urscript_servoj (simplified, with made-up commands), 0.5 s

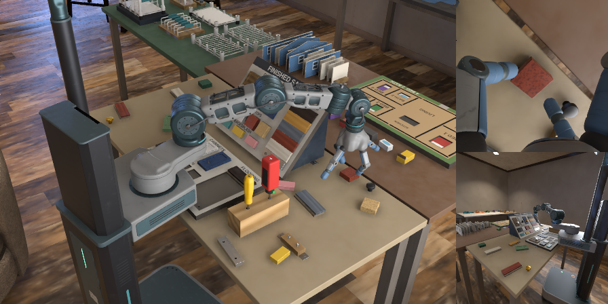R joints -4 45 67 39 -7 70 65, 652 -345 51, 7 -1 -100, -19 -98 0, 59, tips 0 -39 157, 125 0 138, 0 38 157, -125 0 138. Torso joints 575. Base. Camera -657 -1077 1137, 57 59 -58, 71 -70 -1
servoj([-0.0639, 0.7936, 1.1661, 0.6861, -0.1150, 1.2299, 1.1428])
rq_move(162)
set_thumb([0.000, -0.039, 0.157])
set_index([0.125, 0.000, 0.138])
set_middle([0.000, 0.038, 0.157])
set_ring([-0.125, 0.000, 0.138])
set_torso([0.575])
set_base([0.000, 0.000, 0.0000])

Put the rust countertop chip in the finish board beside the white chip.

servoj([-0.0585, 0.7844, 1.1944, 0.6867, -0.1097, 1.1991, 1.1327])
rq_move(161)
set_index([0.124, 0.000, 0.137])
set_middle([0.000, 0.039, 0.157])
set_ring([-0.124, 0.000, 0.138])
set_base([0.000, 0.000, 0.0001])
